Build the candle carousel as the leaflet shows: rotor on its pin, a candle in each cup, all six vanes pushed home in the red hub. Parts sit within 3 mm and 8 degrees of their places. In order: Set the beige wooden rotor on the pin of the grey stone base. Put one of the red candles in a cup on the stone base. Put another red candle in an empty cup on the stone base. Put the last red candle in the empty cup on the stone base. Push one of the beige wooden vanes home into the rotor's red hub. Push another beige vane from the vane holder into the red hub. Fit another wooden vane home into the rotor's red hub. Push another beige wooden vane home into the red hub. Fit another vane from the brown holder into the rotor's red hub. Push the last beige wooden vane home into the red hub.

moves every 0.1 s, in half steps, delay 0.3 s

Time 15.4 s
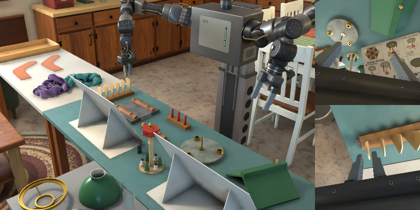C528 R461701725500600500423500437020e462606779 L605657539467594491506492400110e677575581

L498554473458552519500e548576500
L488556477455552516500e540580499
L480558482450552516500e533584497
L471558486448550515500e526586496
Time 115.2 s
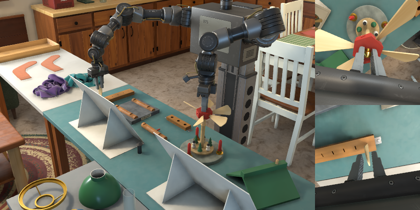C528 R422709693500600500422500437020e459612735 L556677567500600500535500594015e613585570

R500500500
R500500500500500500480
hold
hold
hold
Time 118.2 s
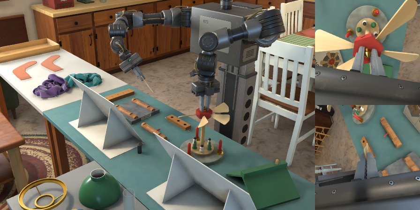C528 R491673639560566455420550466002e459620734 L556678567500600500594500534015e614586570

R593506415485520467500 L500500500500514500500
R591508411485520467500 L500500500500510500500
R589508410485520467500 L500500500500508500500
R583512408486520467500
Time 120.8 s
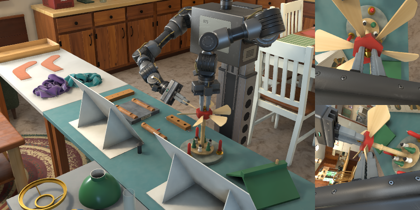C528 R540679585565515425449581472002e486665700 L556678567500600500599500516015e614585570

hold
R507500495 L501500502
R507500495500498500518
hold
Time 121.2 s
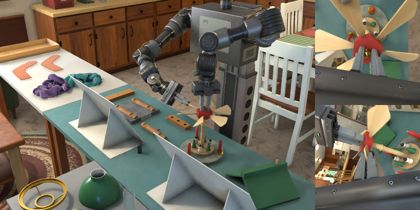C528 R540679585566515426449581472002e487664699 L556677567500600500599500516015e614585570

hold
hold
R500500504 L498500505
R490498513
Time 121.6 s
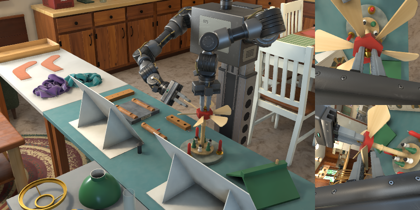C528 R540679584566515427449581471020e487664699 L556677567500600500599500516015e614585570

R472494531
R458490545
R445486561 L498500501500500500519
R437484569
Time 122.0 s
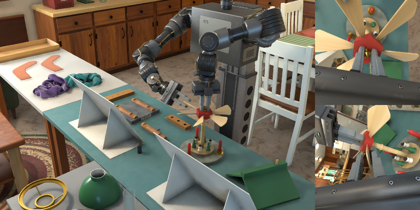C528 R540678586566515427449581471020e486664700 L556677567500600500599500516015e614585570

R436484571 L500500500
R440486565500500500500
R455488553e468486554
R468492537e476484538
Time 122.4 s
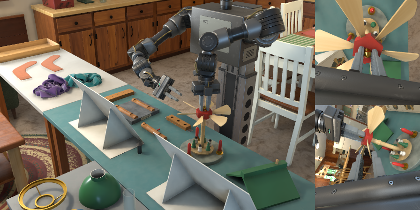C528 R529676597566516426449581472020e479663710 L556678567500600500599500516024e613585570

R482496520e487490521 L500492500
L500478500
L500456500
R500498500 L500432500
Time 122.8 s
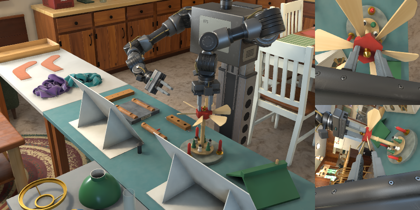C528 R521674607566516426449581472020e472661722 L556677567500600500599500516034e614585570

L500414500
L500410500
L500424500
L500444500
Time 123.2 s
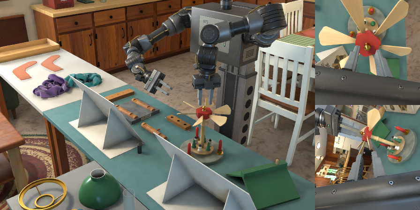C528 R520674607566516427449581472020e471661723 L556668567500600500599500516034e615581571

L500468500
L500486500
hold
hold
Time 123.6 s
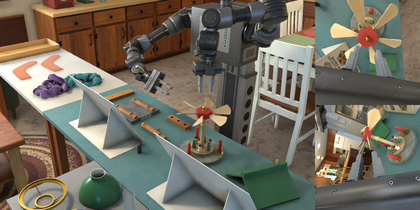C528 R520674607566516427449581472020e471661723 L556654567500600500599500516034e617573575

hold
hold
hold
hold
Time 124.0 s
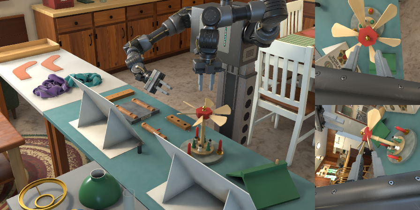C528 R520674607566516427449581472020e471661723 L556653567500600500599500516034e617572576

hold
hold
hold
hold
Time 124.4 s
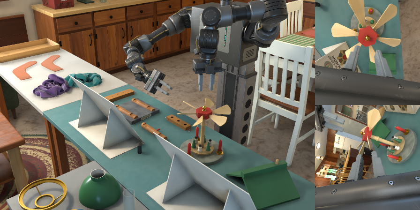C528 R520674607566516427449581472020e471661723 L556654567500600500599500516034e617572576

done
